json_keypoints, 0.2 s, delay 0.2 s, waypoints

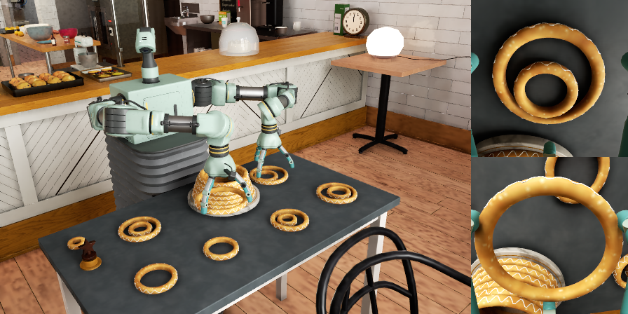R 581 -86 117, 1 -1 -100, -68 -73 0, 142, tips 0 -86 143, 73 42 144, -74 43 143. L 388 289 43, 0 -1 -100, 62 79 0, 142, tips 0 90 142, 78 -45 142, -78 -45 142. Base. Camera 1534 -763 759, -73 56 -40, 62 78 -3
{"right": {"points": [580.7, -85.7, 236.7, 636.8, -27.3, 116.7, 525.8, -145.5, 116.8], "thumb": [0.0, -85.8, 143.3], "index": [73.4, 42.1, 143.8], "middle": [-74.4, 42.7, 142.9]}, "left": {"points": [388.0, 289.9, 162.9, 438.0, 352.9, 42.5, 338.1, 225.3, 43.3], "thumb": [0.0, 90.5, 141.9], "index": [77.7, -44.6, 141.8], "middle": [-78.1, -44.9, 141.7]}, "base": [0.0, 0.0, 0.000]}

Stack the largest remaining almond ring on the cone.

{"right": {"points": [471.7, 0.9, 266.7, 526.1, 59.7, 146.7, 417.3, -58.3, 146.8], "thumb": [0.0, -69.8, 148.3], "index": [51.4, 29.1, 149.8], "middle": [-52.4, 28.7, 149.9]}, "left": {"points": [388.2, 289.4, 162.7, 438.4, 352.4, 42.3, 338.2, 224.9, 43.1], "thumb": [0.0, 89.8, 141.7], "index": [78.1, -44.7, 141.6], "middle": [-78.5, -45.0, 141.5]}, "base": [0.3, -0.7, -0.001]}
